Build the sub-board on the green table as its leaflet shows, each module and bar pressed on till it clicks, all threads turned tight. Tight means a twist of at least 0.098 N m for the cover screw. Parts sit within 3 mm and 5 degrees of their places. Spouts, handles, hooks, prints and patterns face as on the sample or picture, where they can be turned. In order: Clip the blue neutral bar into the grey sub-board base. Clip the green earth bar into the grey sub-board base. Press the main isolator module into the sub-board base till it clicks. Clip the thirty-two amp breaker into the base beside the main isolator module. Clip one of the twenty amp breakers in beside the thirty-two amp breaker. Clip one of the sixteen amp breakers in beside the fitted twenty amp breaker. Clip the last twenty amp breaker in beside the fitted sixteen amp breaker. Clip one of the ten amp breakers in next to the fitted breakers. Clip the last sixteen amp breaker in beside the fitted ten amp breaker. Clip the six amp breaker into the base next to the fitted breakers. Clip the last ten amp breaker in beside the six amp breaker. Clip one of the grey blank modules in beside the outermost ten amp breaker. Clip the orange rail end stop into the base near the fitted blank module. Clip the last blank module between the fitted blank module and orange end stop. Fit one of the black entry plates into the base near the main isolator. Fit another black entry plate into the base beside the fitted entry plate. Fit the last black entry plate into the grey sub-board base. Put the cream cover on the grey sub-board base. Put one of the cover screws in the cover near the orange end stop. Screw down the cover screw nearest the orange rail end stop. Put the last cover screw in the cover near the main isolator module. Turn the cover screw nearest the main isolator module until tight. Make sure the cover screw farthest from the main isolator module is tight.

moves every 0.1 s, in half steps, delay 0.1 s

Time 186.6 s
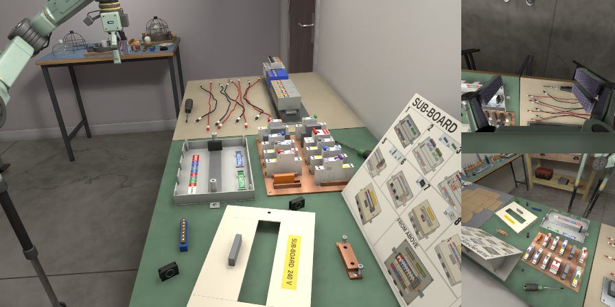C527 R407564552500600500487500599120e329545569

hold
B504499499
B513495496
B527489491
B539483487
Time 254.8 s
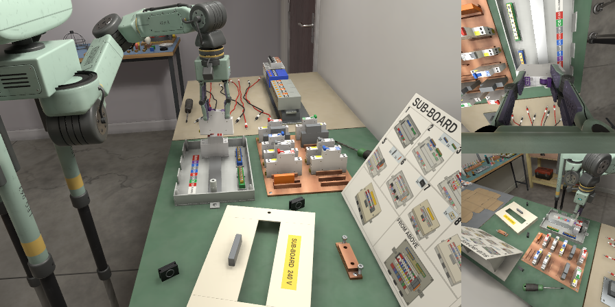C527 R484594487500600500400500504043e408544536

R490554506500488500500
R498532501
R500516500
R500504500500500500500
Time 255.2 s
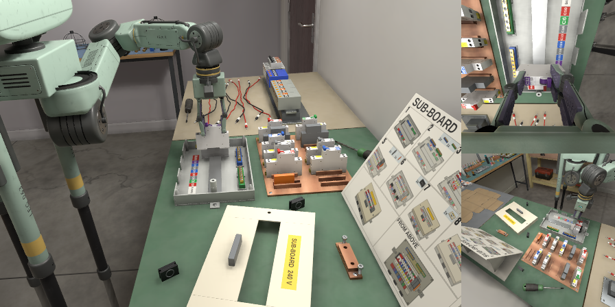C527 R482602488500600500400500498043e407547537

hold
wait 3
R500496500
hold
hold
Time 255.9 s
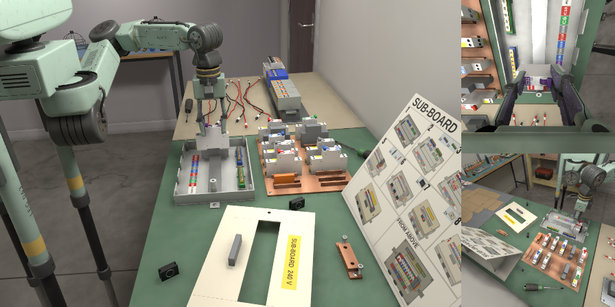C527 R482602488500600500400500498043e407547537

hold
R500504500
R501510502
R500516503
R500520503
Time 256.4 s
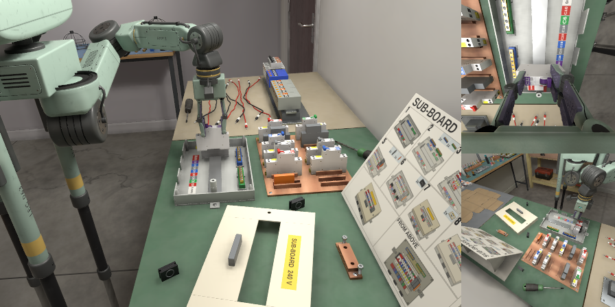C527 R483603488500600500400500498043e407548538

R500524503
R501522502e500504500
R501522502e500502500
R501518502
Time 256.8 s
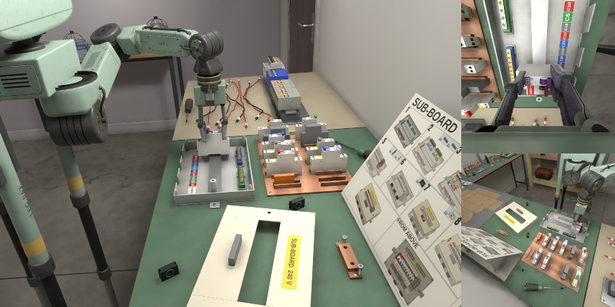C527 R483608489500600500400500498043e407549538

R501516502
R500518500
R500518500
R500520500
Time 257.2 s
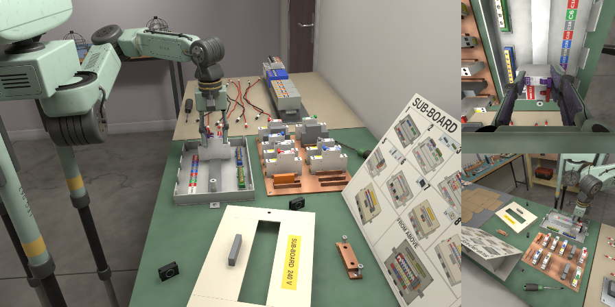C527 R483611489500600500400500498043e407550539

R500526500
R499532498
R500536500
R500540500
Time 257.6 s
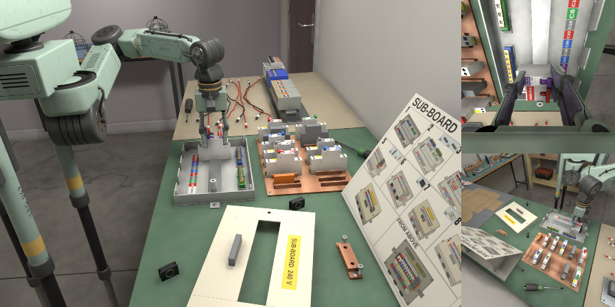C527 R483612489501600501400501498044e408551539

R500540500
hold
hold
R499522498
R500508500498500501507
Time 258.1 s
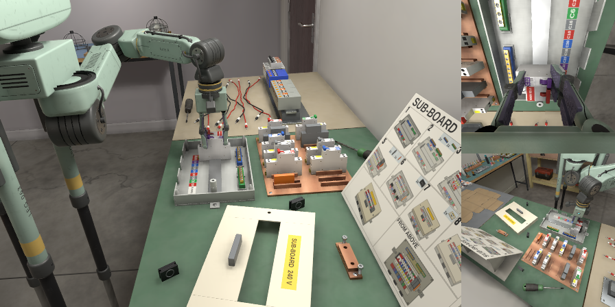C527 R483612489500600501400500498044e408551539

R499502498
R500496500
hold
hold
hold
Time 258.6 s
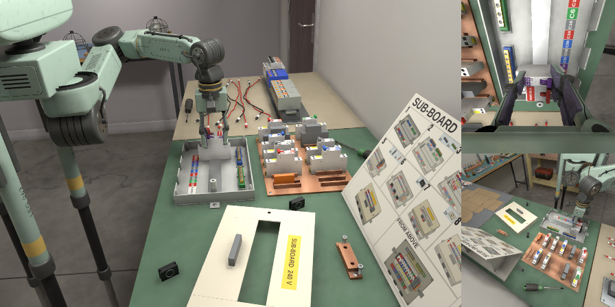C527 R483612489500600500400500498044e407551539

hold
R499496498500500500518
hold
hold
hold
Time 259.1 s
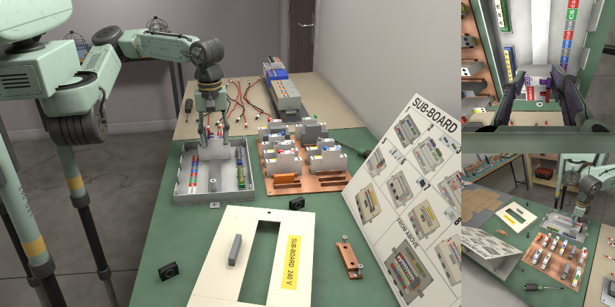C527 R483611489500600500400500498056e407551539

hold
hold
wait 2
R501486502
R506468500e502480493
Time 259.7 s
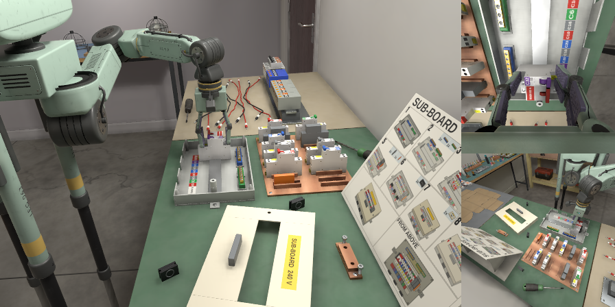C527 R483611489500600500400500498062e407551539

R520444501
R540432500
R571444499
R598466500e589480481
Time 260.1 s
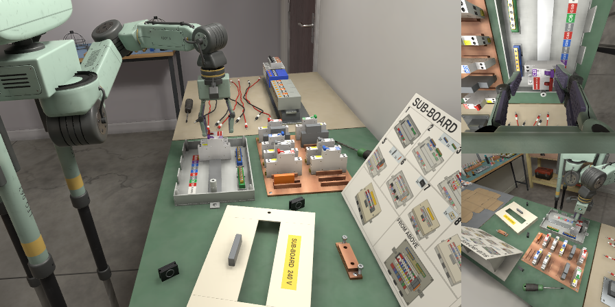C527 R488599489500600500400500498062e414545536

R618482498e605486475
R622488500e606492469
R613496499e597502468
R606504500e587508469
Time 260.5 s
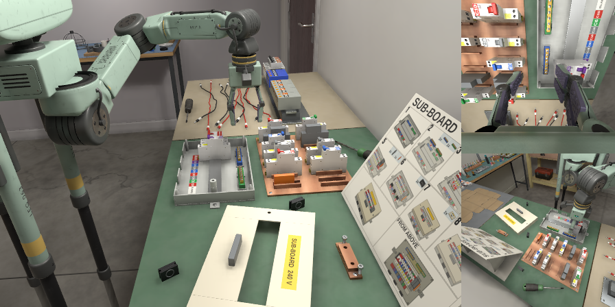C527 R512595489499600500400499498062e436543530

R578520501e564514479
R551530501e540518489
R524528500e519514497
R508520501
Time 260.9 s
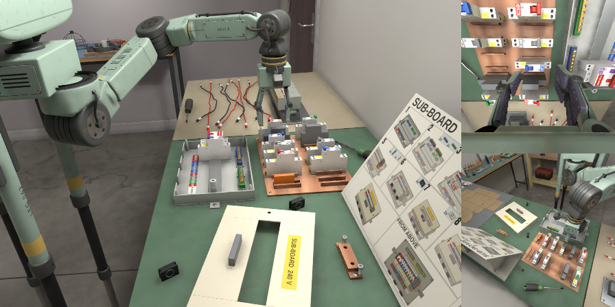C527 R527599489499600500400499498062e446546527

hold
hold
hold
R500514500
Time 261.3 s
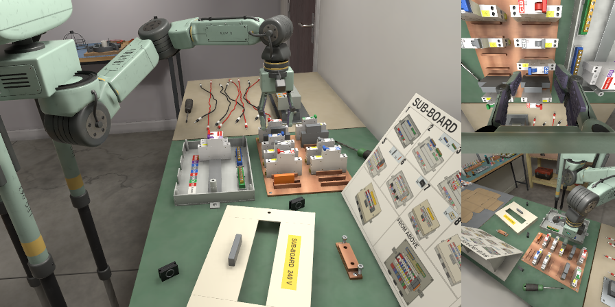C527 R527601489500600500400500498062e445547527

R500528500
R500542500
R500548500
R497540500
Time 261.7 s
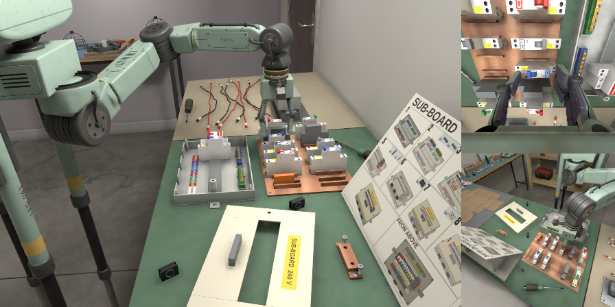C527 R527609489500600500400500498062e446551529

R498526501
hold
R502504499
Re500494497
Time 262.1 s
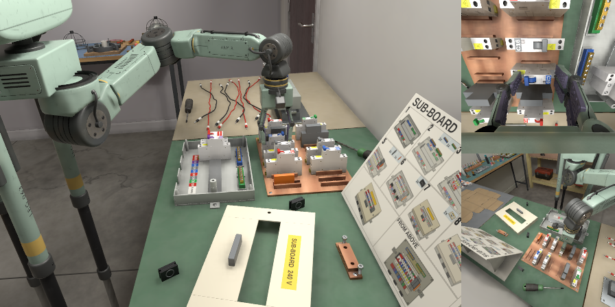C527 R527612489500600500400500498062e446552529

R500500500500500500460
R498498501500500500460
R500498500500500500460
R500500500500500500460
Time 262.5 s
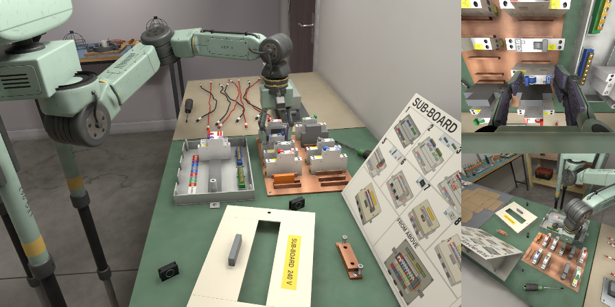C527 R527612489500600500400500498051e446552529

R500500500500500500460
R500500500500500500460
R500500500500500500490
R500500500500500500490
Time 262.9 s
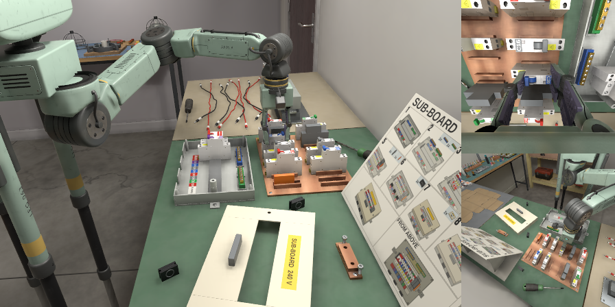C527 R527612489500600500400500498044e446552529

R500500500500500500490
hold
hold
hold
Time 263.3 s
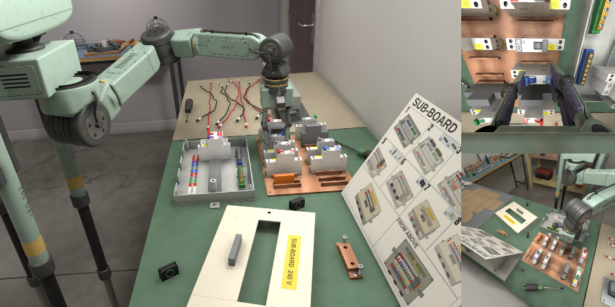C527 R527612489500600500400500498043e446552529

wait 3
R500486500
R499466498500502500500
R496434498500508500500
R492414499500520500500e491462489
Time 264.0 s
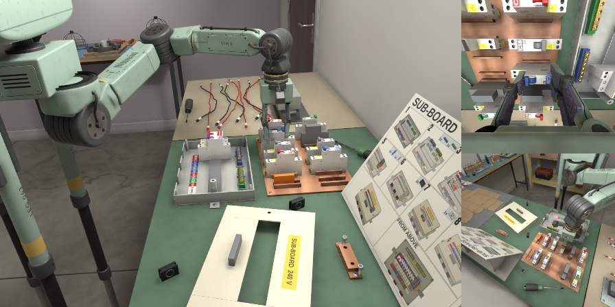C527 R527605489500600500400500501043e445549528

R477412498498548501500e483468496
R462424496500576500500e477484504
R455448494500590500500e476502513
R454464495501596502500e479512516
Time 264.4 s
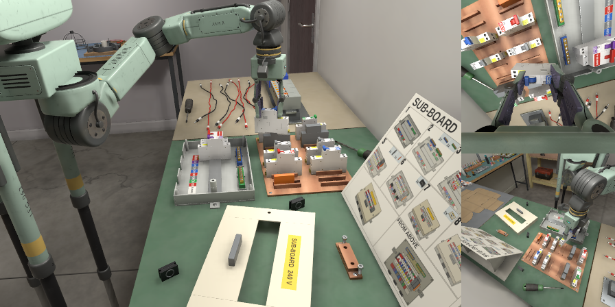C527 R520589488501600500411501546043e441545529

R452474494500598503500e480518517
R452482494498598501500e480524517
R455488494498596501500e479520516
R455492494500598500500e471504512
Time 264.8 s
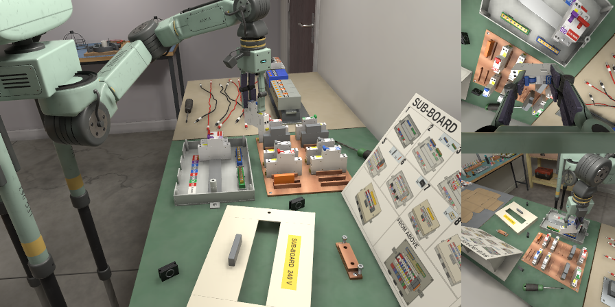C527 R510585487500600500463500593043e436549533

R454492495500598500500e467496510
R452494494500600500500e463490509
R454498495498596501500e464498510
R454502495500596503500e465498509
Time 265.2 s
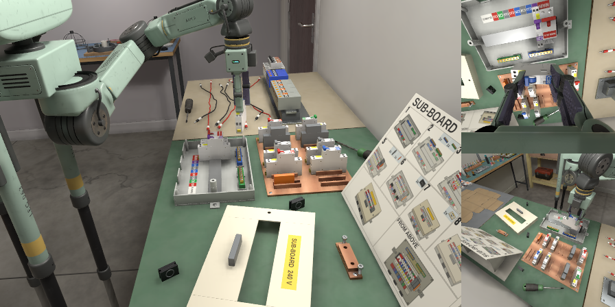C527 R500584486501600500532500595043e428548535

R452504494500598500500e461496507
R454508493500598500500e464504510
R452516494500598500500e461506510
R455526494498596501500e464512510
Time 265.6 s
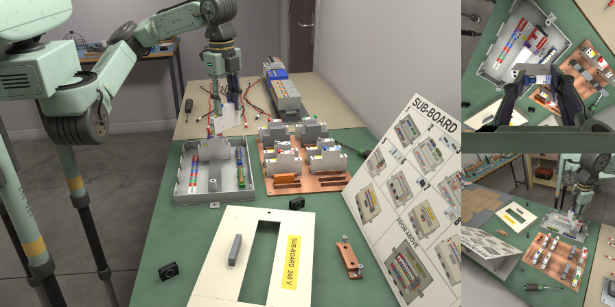C527 R490586484501600500586499550043e420549537

R461544494498584501500e464514510
R468560496500570500500e472532514
R480562499500542500500e484534512
R492552499
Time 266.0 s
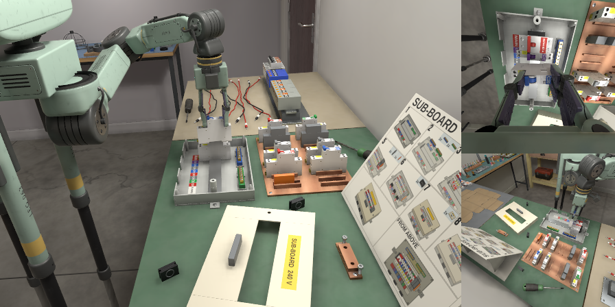C527 R483597484501600500600499503043e414555539

R500530500
R500514500500500500500
hold
hold
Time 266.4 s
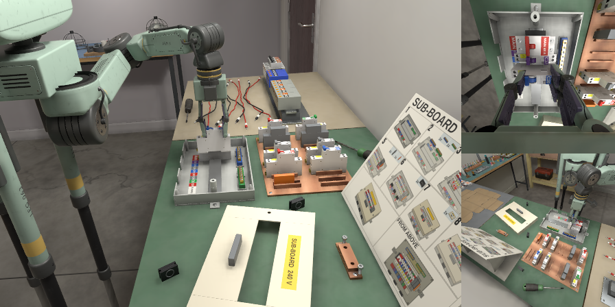C527 R483602484500600500600500502043e414557540

hold
R501504502
R500508503
R500514503
R498518504
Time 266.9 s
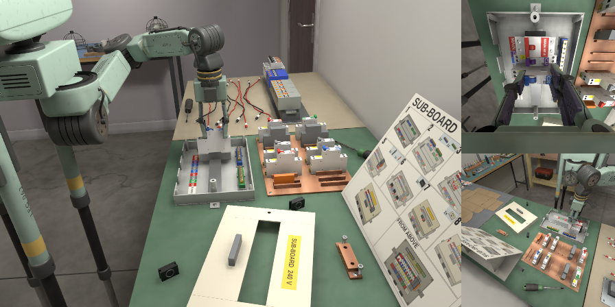C527 R483603484500600500600500502043e414558540

R500522503
R498524501
R498522501
R498520501
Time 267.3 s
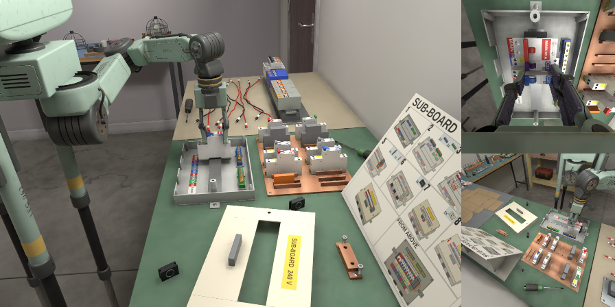C527 R483608485500600500600500502043e414561541

R500516500e500504500
R499516498e496500501
R498516501
R500520500
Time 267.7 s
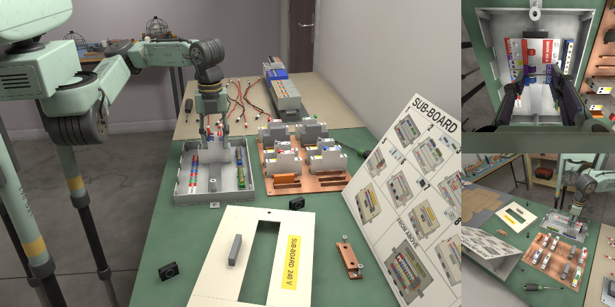C527 R483611485501600500600499502043e413561541

R500526500
R500532500
R500536500
R500540500
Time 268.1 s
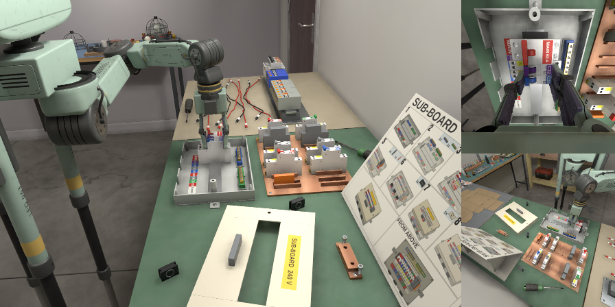C527 R483612485501600501600499502044e413562541

R500538500
hold
hold
R500522500
R500508500498500501507
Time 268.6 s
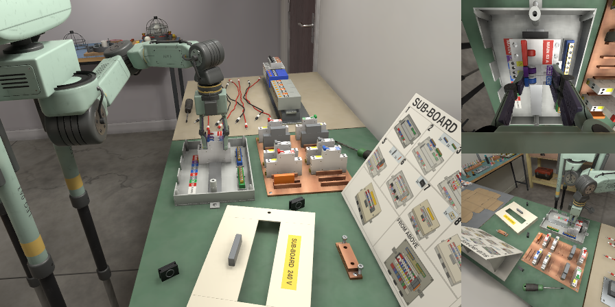C527 R483612485501600500600499502044e413562541

R500502500
R499496498
hold
hold
R500496500500500500518
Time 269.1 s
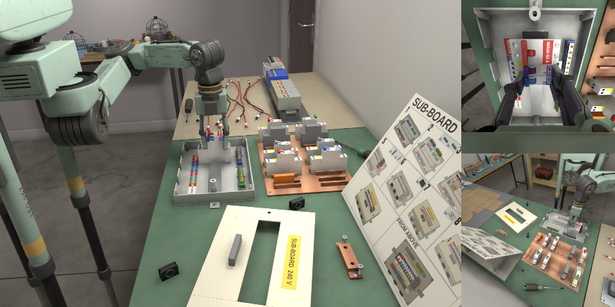C527 R483612485500600500600500502044e413563541

hold
hold
hold
hold
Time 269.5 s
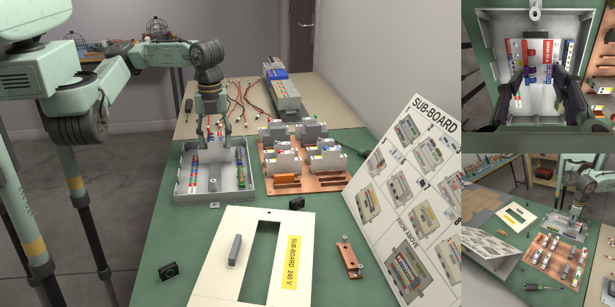C527 R483611485500600500600500502062e413562541

hold
R500484500
R504464499e503476495
R521442497e521462490
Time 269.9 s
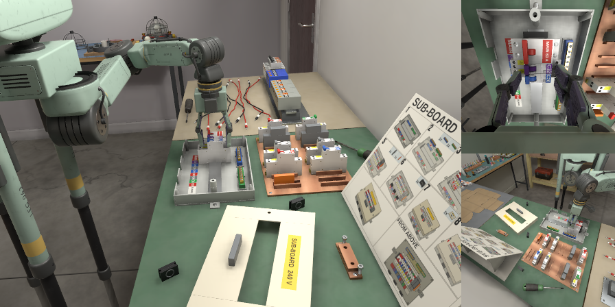C527 R483608485500600500600500502062e414560541

R544428493e545458485
R579436490e575460477
R609452488e597464468
R626472486e609476461
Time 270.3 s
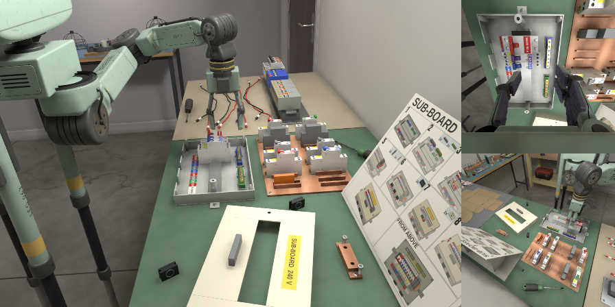C527 R498595483500600500600500502062e428552536

R630484485e609486455
R632492483e607492449
R634496484e605496443
R630502485e598500439
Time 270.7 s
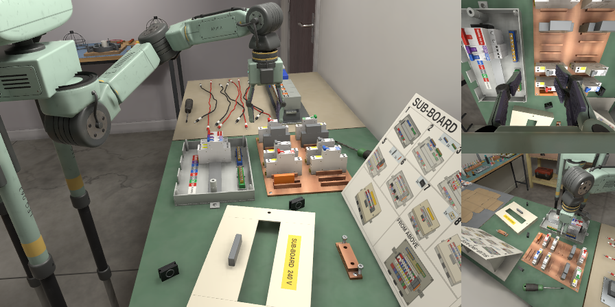C527 R525592479499600500600501502062e450550526

R630506488e597506432
R629512486e592510425
R619522487e585516424
R590534491e562520440
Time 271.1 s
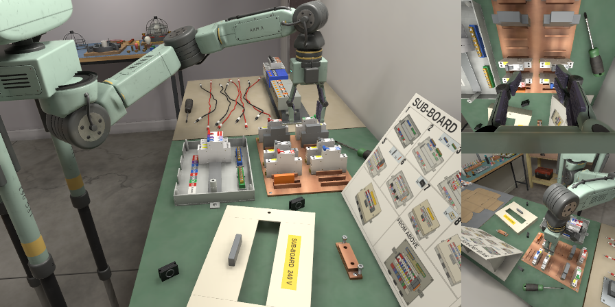C527 R551594477499600499600501502062e470552510

R559542494
R530536498
R511526501
hold
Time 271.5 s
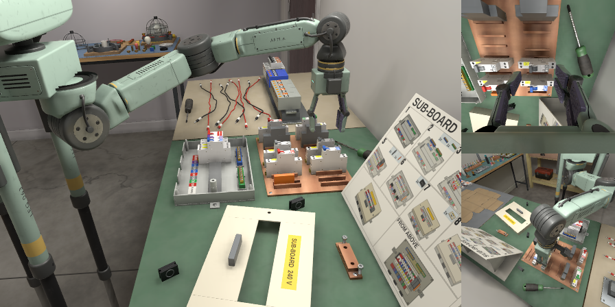C527 R559600476500600500600500502062e475556505

hold
R500502500
hold
hold
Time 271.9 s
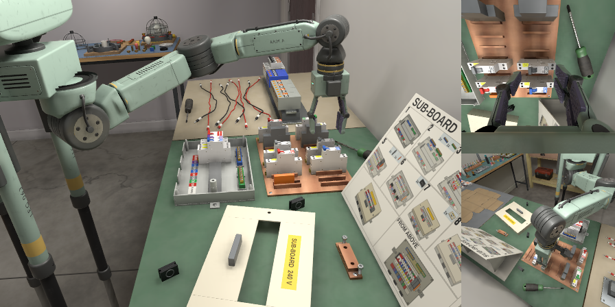C527 R559601476500600500600500502062e475556506

hold
R500512500
R500526500
R500542500
R500546500
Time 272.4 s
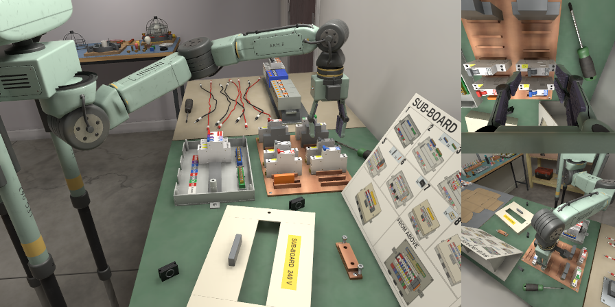C527 R559606476500600500600500501062e475559507

R500540500e498512507
R500526500e498504504
Re501504502
R500504500
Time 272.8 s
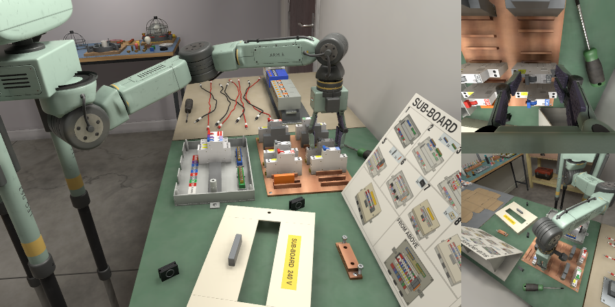C527 R559612476500600500600500502062e475561508

hold
R500500500500500500460
R500500500500500500460
R500500500500500500460
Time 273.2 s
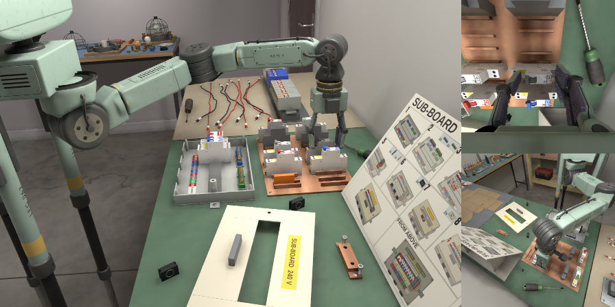C527 R559612476500600500600500502059e475561508

R500500500500500500460
R500500500500500500460
R500500500500500500460
R500500500500500500490
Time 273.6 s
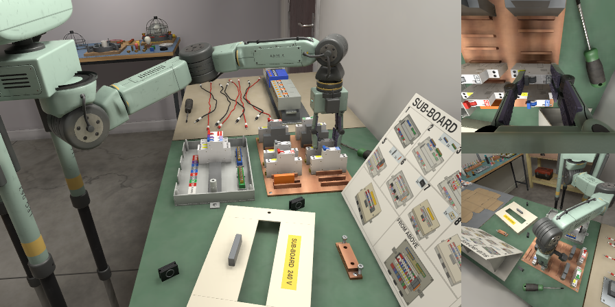C527 R559612476500600500600500502044e475561508

R500500500500500500490
R500500500500500500490
hold
hold
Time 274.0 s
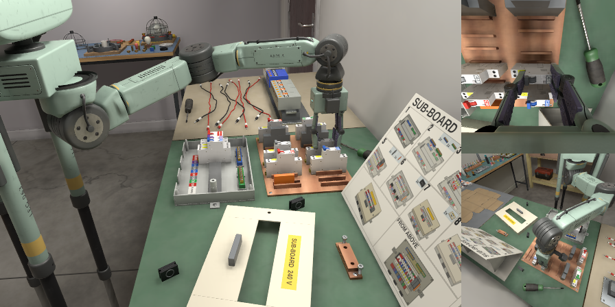C527 R559612476500600500600500502044e475561508

hold
R500482500
R496460501
R483428502
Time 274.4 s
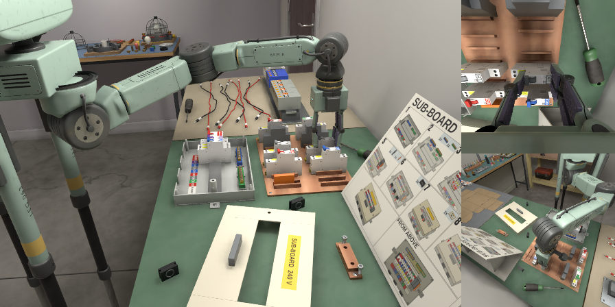C527 R559608476500600500600500502043e475560507

R464404502e475448508
R436398503e454440527
R410410504e439448543
R390432505e427464556
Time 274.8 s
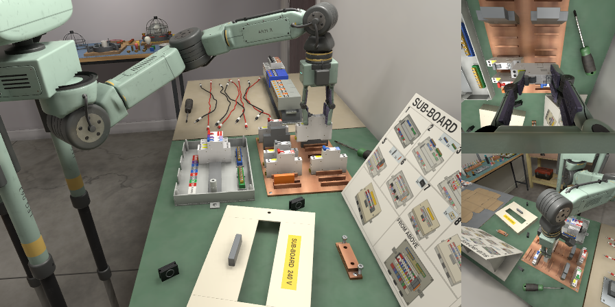C527 R547589476501600501600499502043e466549513

R381454506e418474558
R371470507e409482560
R368482507e408490556
R366494505e406498553
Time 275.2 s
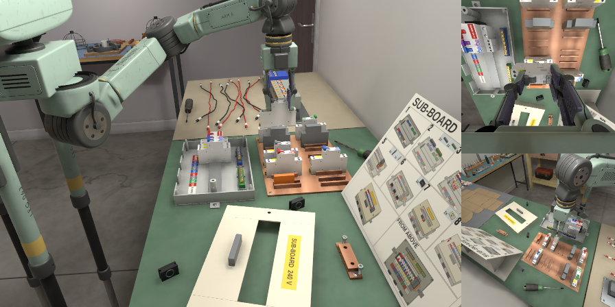C527 R521582477502600501600498502043e447545525

R366504505e402506549
R371518507e403516544
R373534507e404528542
R395558504e418536534
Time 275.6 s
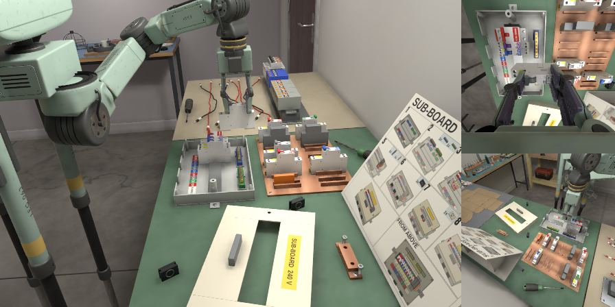C527 R494585479502600501600498502043e426547535

R425576502e440542526
R460574500498500504500e468538518
R484560500e486532512
R497536500e500520506
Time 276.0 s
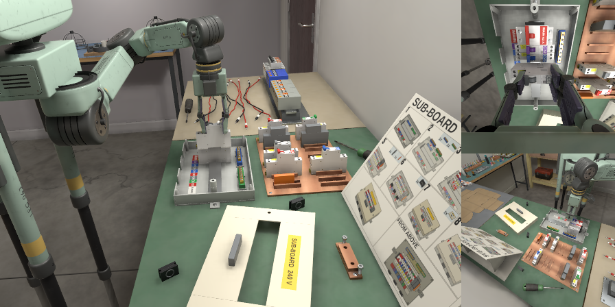C527 R484600479500600500600500502043e418555539

R500516500e500508503
hold
hold
R500500500
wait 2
R500504503
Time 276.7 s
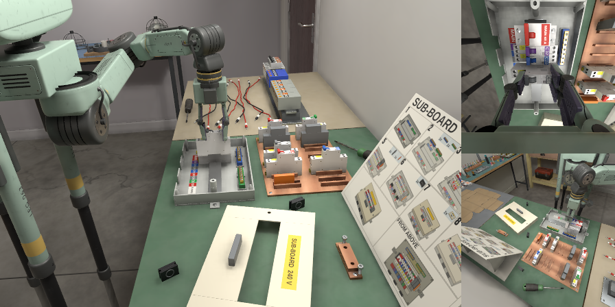C527 R483602479500600500600500502043e418556539

R500508503
R500514503
R500518503
R500524503
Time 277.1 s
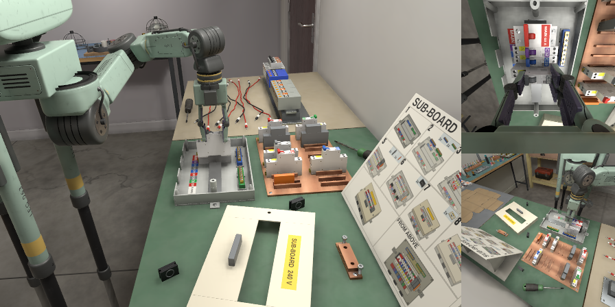C527 R483604480500600500600500502043e418558540

R498524501
R498522501
R498518501
R498516501
